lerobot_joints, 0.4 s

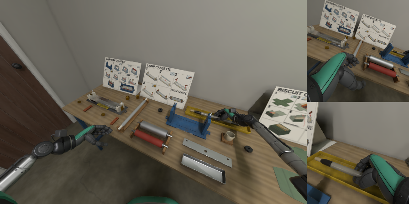R joints 30 44 -24 52 86 -29 -5, 604 -438 29, 28 43 -86, 93 -36 12, 17, tips 15 31 124, 21 63 126, 3 62 126, -12 60 122, -27 62 109. L joints -35 46 17 121 88 -38 16, 367 242 130, 7 -78 -62, -99 -11 3, 60, tips 15 -10 124, 21 -84 125, 4 -84 125, -13 -85 121, -28 -87 109. Torso joints 354. Base. Camera 100 2 601, 76 2 -65, 3 -100 0
{"right_j1.pos": 30.0, "right_j2.pos": 43.6, "right_j3.pos": -24.3, "right_j4.pos": 51.9, "right_j5.pos": 85.7, "right_j6.pos": -29.4, "right_j7.pos": -5.2, "right_grip.pos": 18, "right_thumb_x.pos": 14.7, "right_thumb_y.pos": 30.6, "right_thumb_z.pos": 123.8, "right_index_x.pos": 21.2, "right_index_y.pos": 62.8, "right_index_z.pos": 125.6, "right_middle_x.pos": 3.3, "right_middle_y.pos": 62.3, "right_middle_z.pos": 125.5, "right_ring_x.pos": -12.5, "right_ring_y.pos": 59.5, "right_ring_z.pos": 121.7, "right_little_x.pos": -27.3, "right_little_y.pos": 61.6, "right_little_z.pos": 109.0, "left_j1.pos": -35.0, "left_j2.pos": 46.0, "left_j3.pos": 16.6, "left_j4.pos": 121.2, "left_j5.pos": 88.0, "left_j6.pos": -38.2, "left_j7.pos": 15.6, "left_grip.pos": 62, "left_thumb_x.pos": 14.7, "left_thumb_y.pos": -9.6, "left_thumb_z.pos": 124.4, "left_index_x.pos": 20.9, "left_index_y.pos": -84.3, "left_index_z.pos": 125.3, "left_middle_x.pos": 4.0, "left_middle_y.pos": -84.3, "left_middle_z.pos": 125.4, "left_ring_x.pos": -12.8, "left_ring_y.pos": -85.2, "left_ring_z.pos": 121.4, "left_little_x.pos": -27.9, "left_little_y.pos": -87.3, "left_little_z.pos": 109.0, "t1.pos": 354.3, "forward.pos": 0.0, "left.pos": 0.0, "turn_left.pos": 0.0}

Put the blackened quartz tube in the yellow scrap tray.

{"right_j1.pos": 30.3, "right_j2.pos": 42.8, "right_j3.pos": -24.1, "right_j4.pos": 50.7, "right_j5.pos": 86.2, "right_j6.pos": -29.3, "right_j7.pos": -6.7, "right_grip.pos": 2, "right_thumb_x.pos": 15.2, "right_thumb_y.pos": 48.6, "right_thumb_z.pos": 117.8, "right_index_x.pos": 20.9, "right_index_y.pos": 52.0, "right_index_z.pos": 122.6, "right_middle_x.pos": 4.0, "right_middle_y.pos": 57.7, "right_middle_z.pos": 123.4, "right_ring_x.pos": -12.0, "right_ring_y.pos": 57.7, "right_ring_z.pos": 121.3, "right_little_x.pos": -27.0, "right_little_y.pos": 61.0, "right_little_z.pos": 108.8, "left_j1.pos": -35.0, "left_j2.pos": 46.0, "left_j3.pos": 16.5, "left_j4.pos": 121.2, "left_j5.pos": 87.9, "left_j6.pos": -38.2, "left_j7.pos": 15.7, "left_grip.pos": 62, "left_thumb_x.pos": 14.8, "left_thumb_y.pos": -9.3, "left_thumb_z.pos": 124.4, "left_index_x.pos": 20.9, "left_index_y.pos": -84.6, "left_index_z.pos": 125.3, "left_middle_x.pos": 4.0, "left_middle_y.pos": -84.5, "left_middle_z.pos": 125.4, "left_ring_x.pos": -12.8, "left_ring_y.pos": -85.0, "left_ring_z.pos": 121.3, "left_little_x.pos": -27.5, "left_little_y.pos": -87.8, "left_little_z.pos": 109.3, "t1.pos": 354.3, "forward.pos": 0.0, "left.pos": -0.2, "turn_left.pos": 0.0}
